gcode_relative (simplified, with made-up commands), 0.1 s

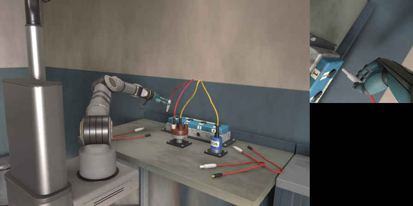R 702 167 170, 50 -79 -36, 83 55 -6, 6, tips 14 30 104, 19 49 105, 4 49 105. Base. Camera -480 -706 463, 76 62 -19, 64 -77 1

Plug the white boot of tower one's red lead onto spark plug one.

G91 G1 X7.1 Y-9.4 Z-4.5 A-2.2 B-2.0 C-0.6 S0.0
